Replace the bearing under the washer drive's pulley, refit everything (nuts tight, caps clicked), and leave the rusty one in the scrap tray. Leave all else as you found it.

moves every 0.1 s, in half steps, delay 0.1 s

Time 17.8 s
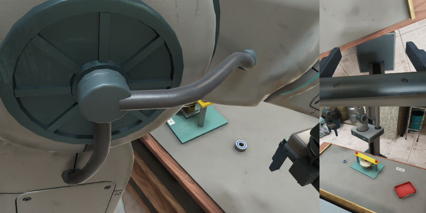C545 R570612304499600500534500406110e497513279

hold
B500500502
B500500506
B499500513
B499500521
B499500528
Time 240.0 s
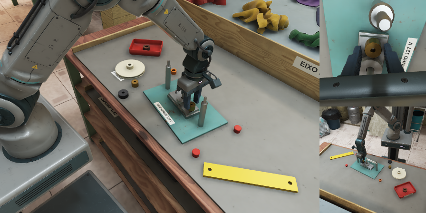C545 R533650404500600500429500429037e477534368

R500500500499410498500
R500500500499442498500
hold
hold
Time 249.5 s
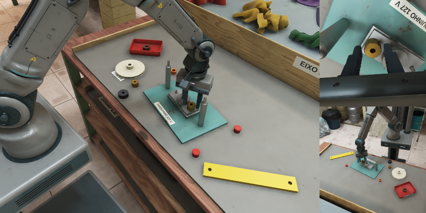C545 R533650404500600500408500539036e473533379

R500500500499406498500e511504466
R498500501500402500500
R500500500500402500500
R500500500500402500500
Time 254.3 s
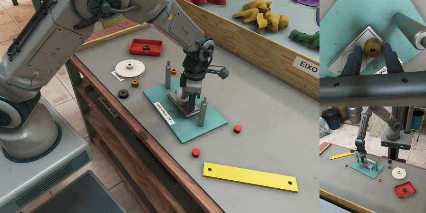C545 R533650404500600500484500401036e479536362

R501500502500502500464
hold
hold
hold
R500500500500522500500
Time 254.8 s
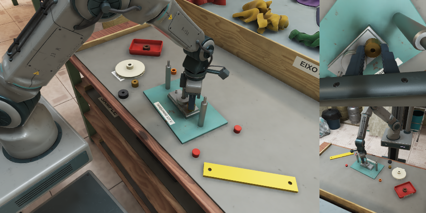C545 R533650404500600500483500401027e479536362

R500500500500560500500
R500500500500588500500e491492526
R500500500500596500500
R500500500500596500500
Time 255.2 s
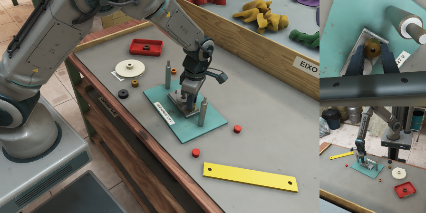C545 R533650404500600500448500415027e477535366

R500500500500598500500
R500500500500598500500
R500500500500598500500e491494526
R500500500500598500500
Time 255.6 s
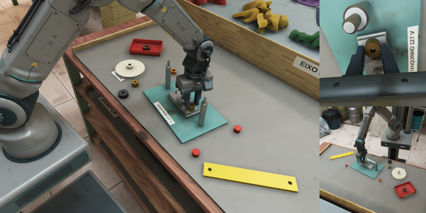C545 R533650404500600500404500471027e475533373

R500500500500596500500
R500500500500576500510
R500500500502538499509
hold
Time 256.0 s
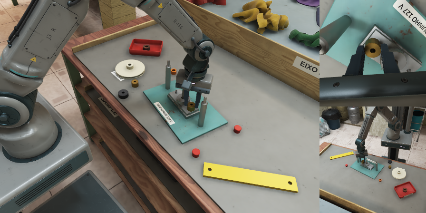C545 R533650404500600499407500536036e473532379

hold
R498500501498476501500
R498500501498438501500
R500500500500412500500e511506467
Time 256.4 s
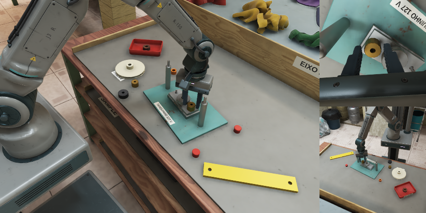C545 R533650404500600500406500535036e473532379

R502500499500404500500
R500500500500402500500
R501500502500402500500
R500500500500402500500e515508464
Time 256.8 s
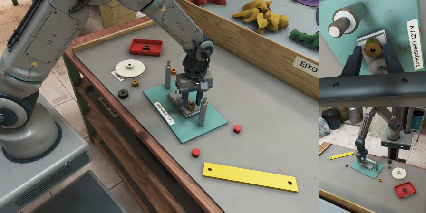C545 R533650404500600500405500467036e475533372

R499500498500404500500
R500500500500404500500
R500500500500402500500
R500500500500424500500e510510472
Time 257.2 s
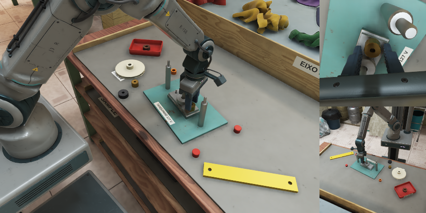C545 R533650404500600500459500409036e478536364

R500500500500462500500
hold
hold
R500500500500502500464
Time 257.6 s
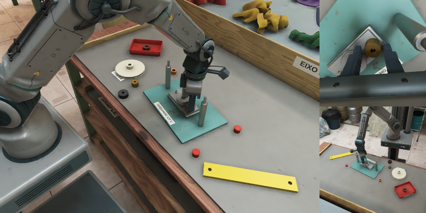C545 R533650404500600500484500401036e479536362

hold
hold
hold
R500498500500522500500
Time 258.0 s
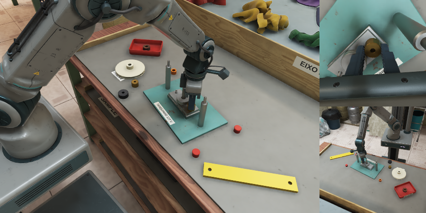C545 R533650404500600500483500401028e479536362

R500498500500560500500
R500498500500588500500e490490528
R500498500500596500500
R500498500500598500500
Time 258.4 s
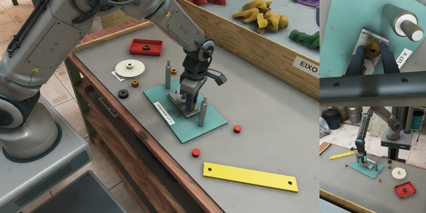C545 R533650404500600500433500425028e477535367

R500498500500598500500
R500498500500598500500e490494528
R500498500500596500500
R500498500500596500500
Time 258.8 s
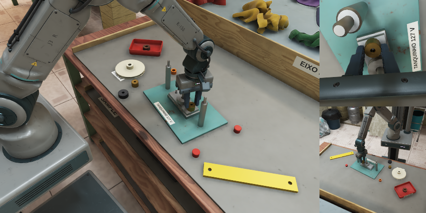C545 R533650404500600500401500488028e474533374

R500498500500598500500
R500498500500576500500
R500498500500538500500
hold
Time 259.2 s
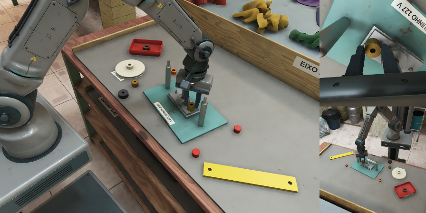C545 R533650404500600500408500539028e472532379

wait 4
R500496500
hold
hold
R500496500500500500510
R500496500500500500509
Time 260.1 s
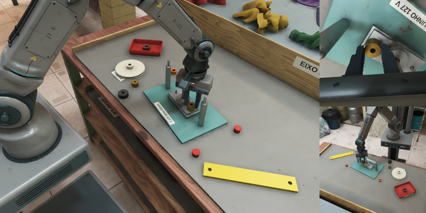C545 R533650404500600500408500540029e472532380

hold
hold
R500502500500478500500e506502486
R498500501500440500500
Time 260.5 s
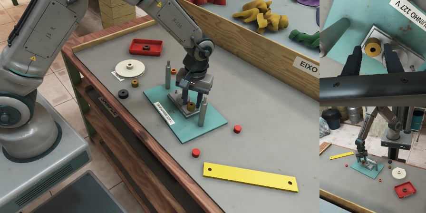C545 R533650404500600500408500539037e472532380

R500500500500412500500
R500500500500404500500
R500500500500402500500
R500500500500402500500e513508465
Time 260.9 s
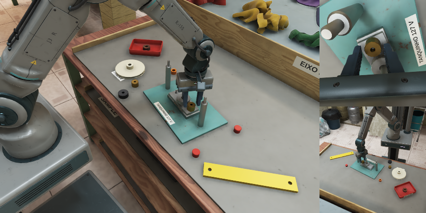C545 R533650404500600500403500477037e474533374

R498500501500402500500
R500500500498402501500
R500500500498404501500e513512467
R500500500500404500500
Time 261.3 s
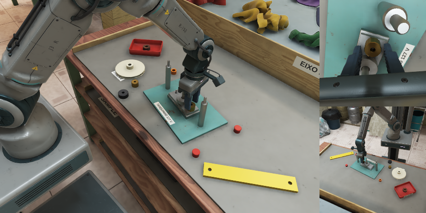C545 R533650405500600500451500413037e477535365

R499500498500424500500
R500500500500462500500
hold
hold
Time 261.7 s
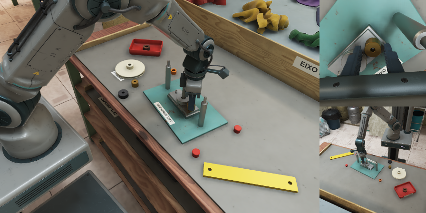C545 R533650404500600500484500401037e479536362

R500500500500502500489
hold
hold
hold
R500500500500522500496
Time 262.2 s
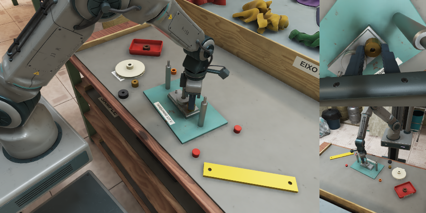C545 R533650404500600500483500401028e479536362

R500500500500560500500
R500500500500588500500e490490524
R500500500500596500500
R500500500502596499500
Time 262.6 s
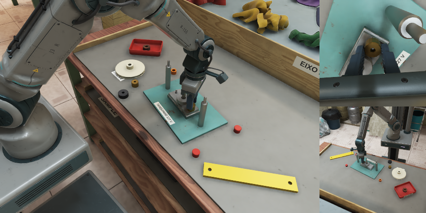C545 R533650404500600500440500420028e477535367

R500500500500598500500
R500500500500598500500
R500500500500598500500e490494528
R500500500500598500500
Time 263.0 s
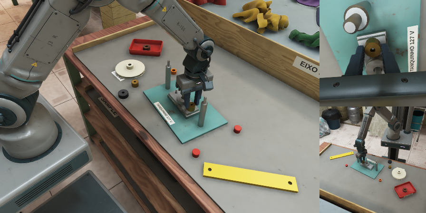C545 R533650404500600500404500471028e475533373

R500500500500596500500
R500498500500574500510
R500498500500538500508
hold
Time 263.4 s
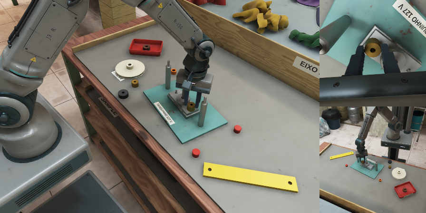C545 R533650404500600500407500536031e472532379

R500500500
hold
R500502500
R500502500500478500500
R500502500500440500500e509502474
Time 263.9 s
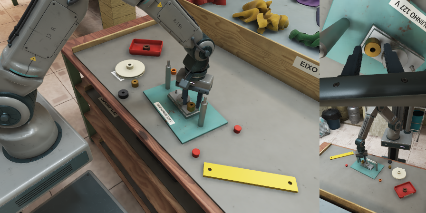C545 R533650404500600500408500540036e472532379

R500500500500412500500
R499500498500402500500
R500500500500402500500
R500500500500402500500e511508466
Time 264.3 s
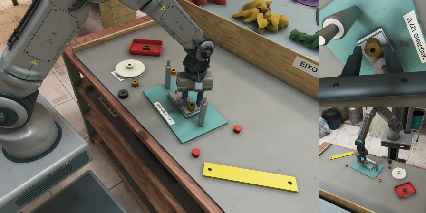C545 R533650404500600500401500485036e474533374

R500500500500402500500
R500500500500404500500
R499500502500404500500e513508467
R500500500500402500500
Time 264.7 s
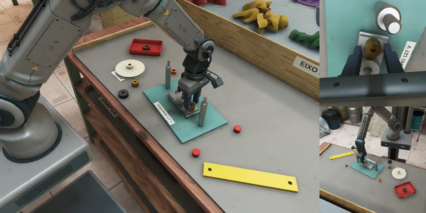C545 R533650404500600500436500423036e477535367

R499500498500424500500
R500500500500464500500
hold
R500500500500500500500
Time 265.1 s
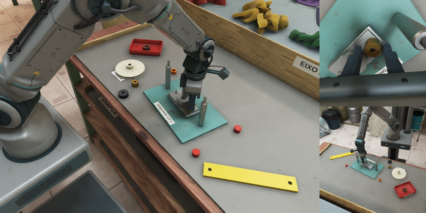C545 R533650404500600500483500401036e479536362

R500500500500500500489
hold
hold
hold
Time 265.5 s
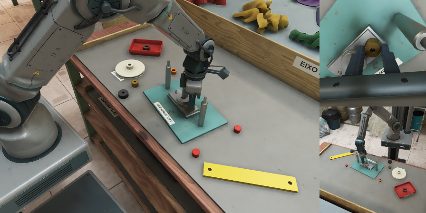C545 R533650404500600500484500401028e479536362

R500500500500522500496
R500500500500560500500e492494517
R500500500500588500500
R500500500500598500500
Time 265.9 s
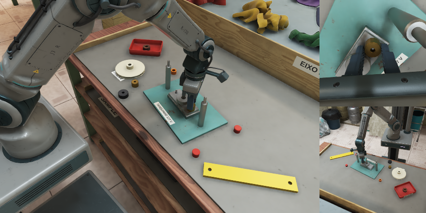C545 R533650404500600500448500415028e477535366

R500500500500598500500
R500500500500598500500e490492528
R500500500500598500500
R500500500500596500500
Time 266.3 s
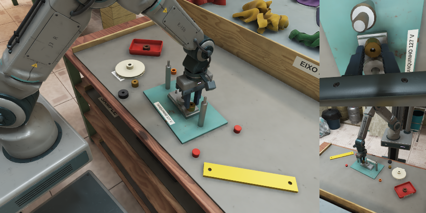C545 R533650404500600500404500471028e475533372

R500500500500596500500
R500500500500598500500e490496528
R500500500500576500500
R500498500500538500500
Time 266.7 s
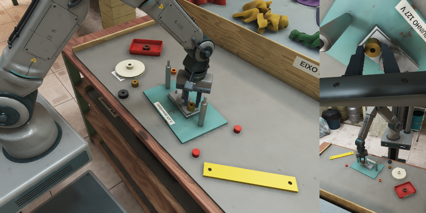C545 R533650404500600500405500531028e473533377

hold
hold
R500498500500502500510
R500498500500502500509
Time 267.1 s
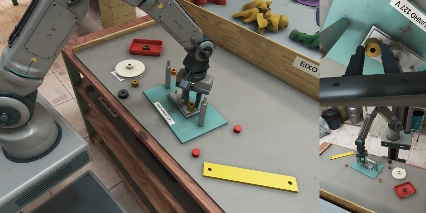C545 R533650404500600500408500540028e473533379

hold
hold
R500502500500492500500
R500502500500454500500
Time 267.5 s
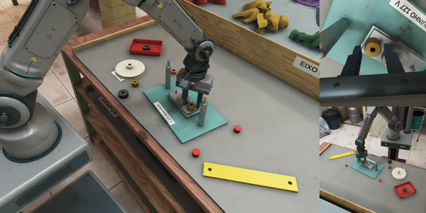C545 R533650404500600500408500538037e473533379

R500500500500414500500
R499500498500394500500e512504463
R500500500499390498500
R500500500500390500500
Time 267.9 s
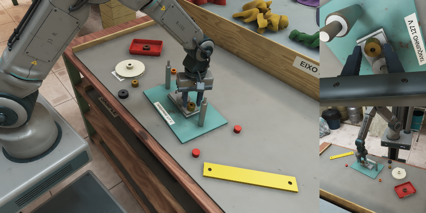C545 R533650404500600500402500478037e474533374

R498500501500390500500e513510461
R500500500500392500500
R500500500500398500500
R500506500500436500500
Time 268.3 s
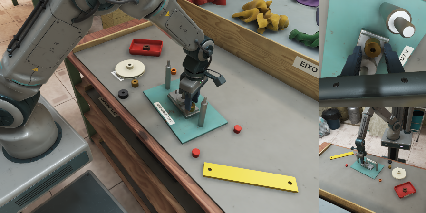C545 R533650404500600500456500410037e478535365

R500512500500476500500
R500514500
R498512501
R500508500
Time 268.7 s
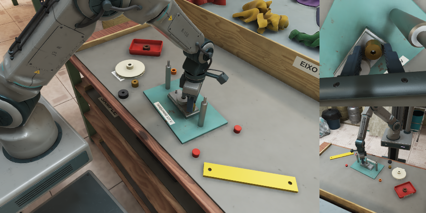C545 R533652404500600500466500406037e479537364

hold
R500500500
R498500501500500500463
hold
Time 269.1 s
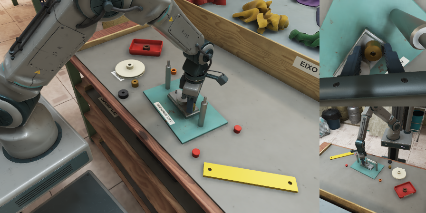C545 R533653404500600500466500406037e479537364

hold
hold
R500500500500508500500
R500500500500544500500e497496509
R500500500500582500500
